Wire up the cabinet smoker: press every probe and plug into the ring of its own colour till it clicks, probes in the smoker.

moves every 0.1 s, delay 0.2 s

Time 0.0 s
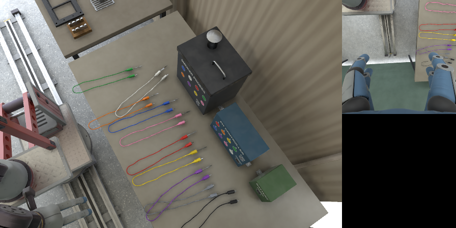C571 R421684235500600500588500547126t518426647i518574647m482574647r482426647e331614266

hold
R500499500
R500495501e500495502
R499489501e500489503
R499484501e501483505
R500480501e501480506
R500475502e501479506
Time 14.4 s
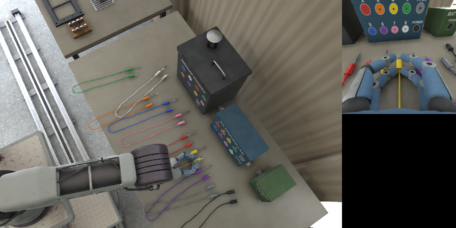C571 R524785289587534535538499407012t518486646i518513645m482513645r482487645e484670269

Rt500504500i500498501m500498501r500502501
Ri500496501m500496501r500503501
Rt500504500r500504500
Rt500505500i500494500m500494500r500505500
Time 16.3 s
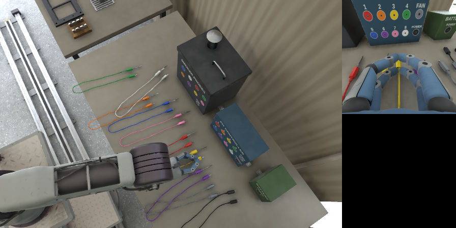C571 R525776289587535536539499408000t518494646i518505646m482508647r482490647e484658268

R534463515500492500500
R536467516500494500500
R531480515
R523498511
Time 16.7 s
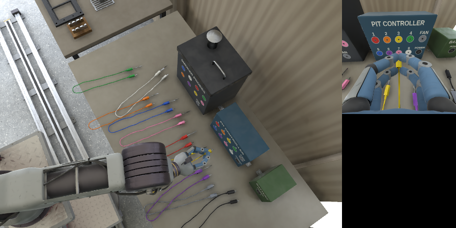C571 R538759295582534546549499413000t518494646i518505646m482508647r482490647e481641265

R513507507
R505505503
hold
hold
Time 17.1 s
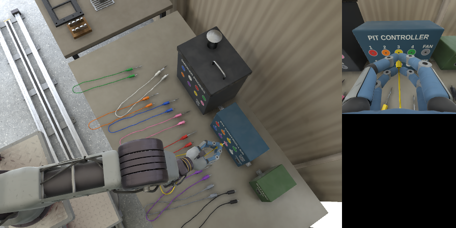C571 R546758299581534547550500414000t518494646i518505646m482508647r482490647e481642267

hold
R503500501
R506500503500500501500
R508500505
R508500505
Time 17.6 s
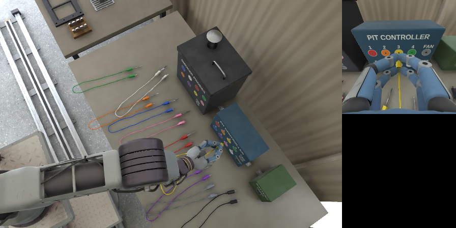C571 R547758300581535547550500414000t518494646i518505646m482508647r482490647e481642267

R506500503499500500500
R504500502
R504500502
R503500502
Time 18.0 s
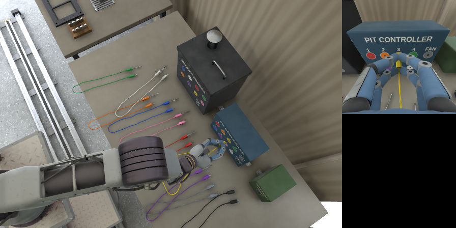C571 R550758301581535547550499414000t518494646i518505646m482508647r482490647e481643268

R503500502
R503500502
hold
hold
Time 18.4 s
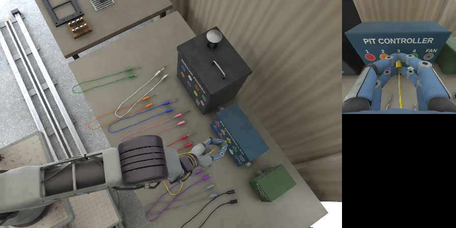C571 R551758302581536547550499414000t518494646i518505646m482508647r482490647e481643269

hold
R505499503
R508499505
R510499506
R510499505
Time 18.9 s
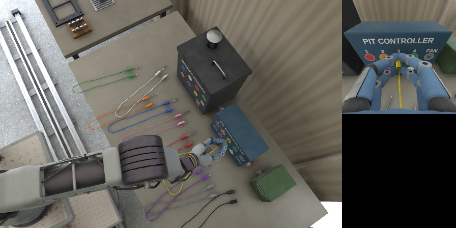C571 R552758303581536547550499414000t518494646i518505646m482508647r482490647e481643269

R511498506
R512498507
R511498507
hold
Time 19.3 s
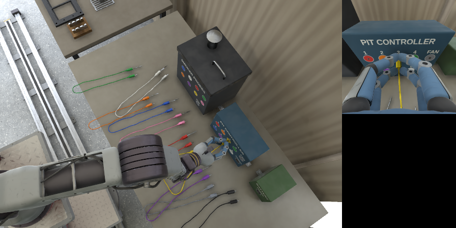C571 R554758303580537547550499414000t518494646i518505646m482508646r482490646e481643269

hold
R503500502t500506497i500491495m500488495r500513495
R498500499t500497499i500502498m500499498r500503498
R492497496501500499500t500487500i500514500m500511500r500491500
R485494493t500484501i500517501m500515500r500487500
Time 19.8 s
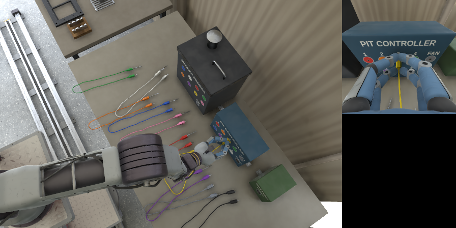C571 R554758304581537547550499414000t518494646i518505646m482508646r482490646e481643269

R476489491i500515502m500514501r500486501
R468488491r500492501
R461495496501501499500m500503500r500497500
R457505503
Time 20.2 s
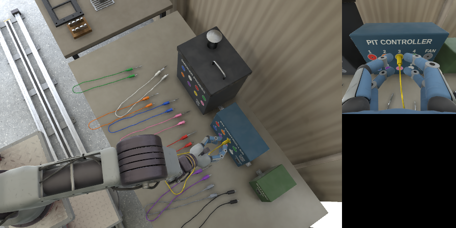C571 R546755301581536547550500414027t518478647i518521646m482522646r482478646e480638268

R455514509500502500500
R457518510500502499500
R461524512
R467530511501501500500
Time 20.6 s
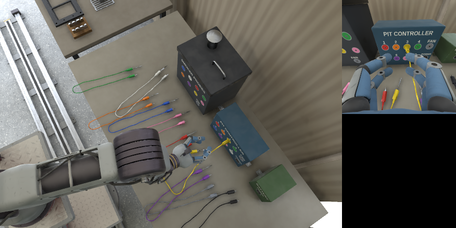C571 R527757302582535545548500412029t518477647i518523646m482523646r482477646e479642276

R478535509501501500500
R489537507500501500500
R497532505
R501524503
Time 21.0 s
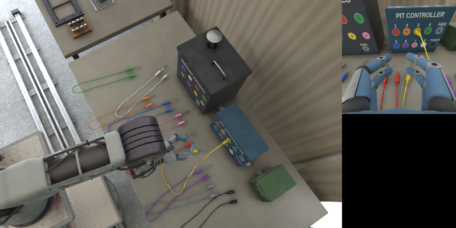C571 R515771306583534544547500412029t518477647i518523646m482523646r482477646e479658284

R502514501
hold
R501500500
hold
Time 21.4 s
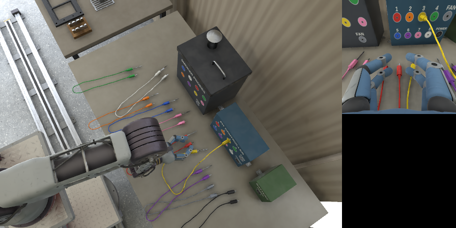C571 R515779307583535544547500412029t518477647i518523646m482523646r482477646e479664286

hold
hold
R498504499t500504500i500497500m500497500r500503500
R496509498t500505500i500495500m500496500r500504500
R497511498t500505500m500496500
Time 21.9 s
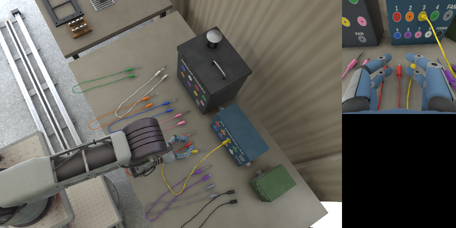C571 R515779307583535544547500412029t518477647i518523646m482523646r482477646e479665285

R499511499t500504500i500495500m500496500r500504500
R500509500i500497500m500496500r500504500
R500507500t500504499i500495499m500495499r500504499
R500504500t500501500i500499500m500499500r500500501
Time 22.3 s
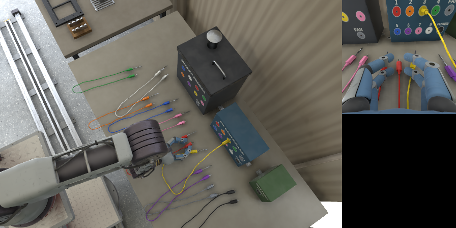C571 R514784307583535544547500412018t518483647i518517647m482519646r482481646e479669285

R500502500t500501500i500499500m500499500r500501500
Rt500501501r500500501
Rt500505500i500496500m500496500r500503500
Rt500505500r500504500
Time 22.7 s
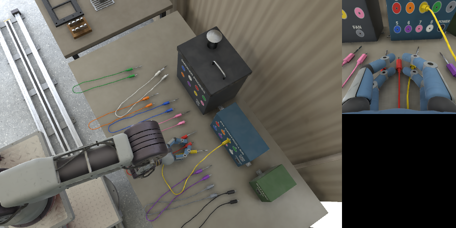C571 R514785307583534544547500412013t518485647i518515646m482516646r482484646e479670285

Rt500506499i500496500m500496500r500504500
Rt500505500i500496500m500495500r500505500
Rt500505500i500496500r500505500
Rt500504500i500496500m500495500r500505500
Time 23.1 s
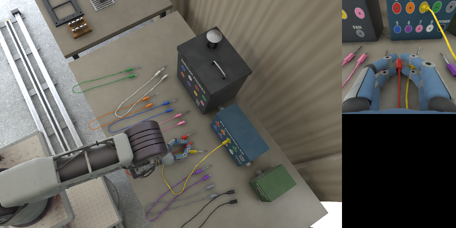C571 R514785307583534544547500412002t518492646i518511646m482513647r482486647e479670285

Rt500505500i500495500m500495500r500506500
Rt500505500i500495500m500495500r500506500
Ri500494500m500494500r500507500
Ri500493499m500498499r500503499
